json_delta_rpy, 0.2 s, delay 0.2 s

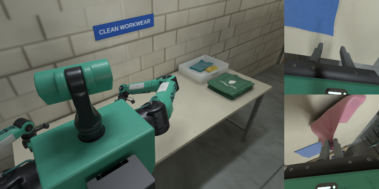R 577 -290 140, -29 62 -73, -95 -12 28, 11. L 542 216 184, -1 0 -100, -100 -1 1, 46. Base. Camera -358 76 1025, 69 -44 -58, -57 -82 -5

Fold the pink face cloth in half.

{"right": {"position": {"x": 15.6, "y": -10.7, "z": -20.2}, "rotation": {"roll": -0.8, "pitch": 1.2, "yaw": 0.9}, "grip": 0.06}}
